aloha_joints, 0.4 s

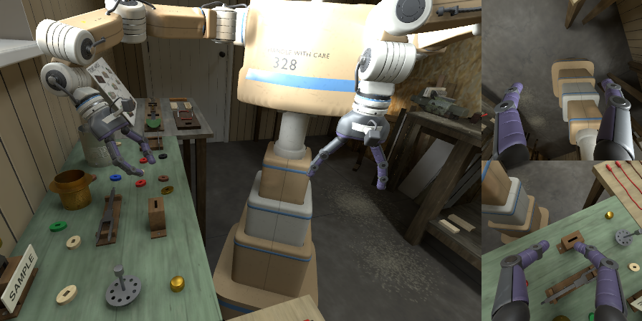R joints 92 47 -110 57 -67 50 101, 440 -345 153, -4 63 -78, 100 6 -1, 40, tips 0 -29 146, 0 28 146. L joints 106 10 -105 93 -77 14 -97, 392 117 190, 0 0 -100, 0 -100 0, 126, tips 0 75 146, 0 -74 147. Torso joints 549. Base. Camera 875 -28 454, -86 -16 -48, -23 97 8
[1.849, 0.169, -1.838, 1.615, -1.337, 0.250, -1.702, 1.00, 0.000, 0.075, 0.146, 0.000, -0.074, 0.147, 1.600, 0.827, -1.927, 0.987, -1.165, 0.868, 1.767, 0.32, 0.000, -0.029, 0.146, 0.000, 0.028, 0.146, 0.549, 0.000, 0.000, 0.000]

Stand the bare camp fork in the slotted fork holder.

[1.848, 0.170, -1.839, 1.614, -1.337, 0.250, -1.703, 1.00, 0.000, 0.075, 0.146, 0.000, -0.074, 0.147, 1.394, 1.015, -1.640, 1.125, -1.016, 0.652, 2.051, 0.32, 0.000, -0.029, 0.146, 0.000, 0.028, 0.147, 0.549, 0.000, 0.000, 0.001]
